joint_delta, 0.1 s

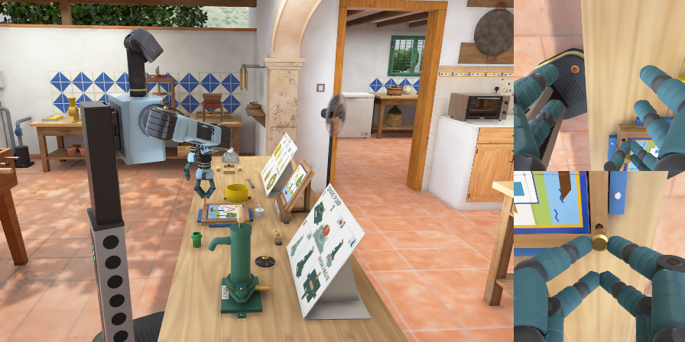R joints 73 -14 -110 68 -100 70 111, 362 138 70, -1 0 -100, -91 42 0, 11, tips 19 -13 131, 19 14 130, -19 6 130, -19 -6 130. L joints 69 73 -96 118 -109 70 23, 380 299 111, 0 0 -100, 90 -43 0, 69, tips 18 42 131, 19 -43 132, -19 -43 131, -19 42 131. Torso joints 798. Base. Camera -265 -1492 706, 47 84 -29, 88 -48 1

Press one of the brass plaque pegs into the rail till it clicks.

R492496495488496494498489t500507497i500488496m500492496r500508496 L500500500500499500501500t500500500i500500500m500500500r500500500
